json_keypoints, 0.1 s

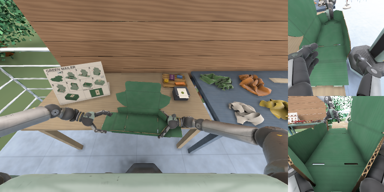R 445 -90 808, 3 99 -10, 100 -3 1, 126, tips 0 -102 126, 23 101 130, 0 94 134, -23 96 132. L 421 248 857, -2 -89 -46, -97 13 -21, 96, tips 0 58 145, 23 -56 147, 0 -56 147, -23 -56 147. Base. Head 0 49. Camera 130 1 1461, 66 0 -75, 0 -100 0
{"right": {"points": [441.3, -209.3, 820.4, 371.8, -87.9, 807.0, 517.8, -92.1, 808.8], "thumb": [0.0, -101.8, 125.6], "index": [23.0, 101.0, 129.7], "middle": [0.0, 93.6, 133.9], "ring": [-23.0, 96.5, 132.5]}, "left": {"points": [423.3, 354.8, 912.6, 364.4, 256.0, 845.2, 477.0, 240.7, 869.4], "thumb": [0.0, 57.7, 145.0], "index": [23.0, -55.5, 146.7], "middle": [0.0, -56.2, 146.6], "ring": [-23.0, -56.2, 146.5]}, "base": [0.0, 0.0, 0.000], "head": [-0.001, 0.851]}

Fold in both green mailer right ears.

{"right": {"points": [441.2, -208.4, 813.2, 371.6, -86.8, 803.7, 517.7, -91.0, 803.5], "thumb": [0.0, -98.5, 128.6], "index": [23.0, 99.8, 130.7], "middle": [0.0, 91.9, 134.7], "ring": [-23.0, 95.6, 133.3]}, "left": {"points": [409.1, 371.8, 875.5, 344.6, 262.8, 833.6, 460.4, 253.6, 840.9], "thumb": [0.0, 57.9, 144.6], "index": [23.0, -54.9, 147.2], "middle": [0.0, -56.5, 147.2], "ring": [-23.0, -56.8, 146.9]}, "base": [0.1, 0.0, 0.000], "head": [-0.002, 0.852]}
